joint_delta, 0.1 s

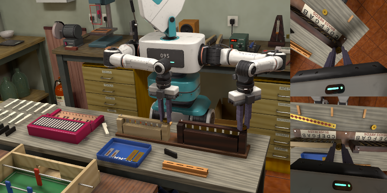R joints 101 -6 -92 74 -79 90 86, 422 102 117, 0 0 -100, 10 100 0, 24. L joints 103 77 -91 96 -86 101 -113, 421 456 136, 0 0 -100, -73 68 0, 24. Torso joints 309. Base. Camera 1779 690 906, -81 -41 -41, -42 91 -8

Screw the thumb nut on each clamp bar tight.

R500499499497500500513476 L500500500500500500499476 B500500500
